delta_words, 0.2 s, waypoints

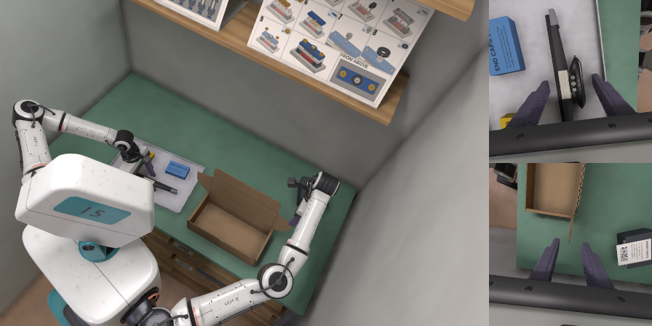R 331 1115 516, -8 100 4, 48 0 88, 41. L -221 1338 737, 24 97 -10, -38 0 -93, 80. Base. Camera 2179, 12 83 54, 99 -14 0

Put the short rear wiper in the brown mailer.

R right 0 L up 1 close 40 B500500500
